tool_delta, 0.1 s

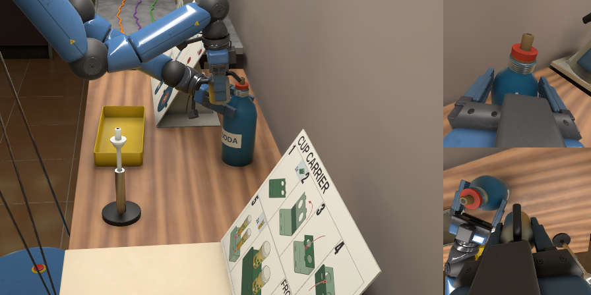R 22 648 1475, 10 99 4, 9 3 -100, 54. L 82 725 1553, 84 18 -51, -51 0 -86, 90. Base. Camera 894, 2 48 88, 100 -4 0

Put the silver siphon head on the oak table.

R476522541498494500492 L500500501500500500489 B500500500
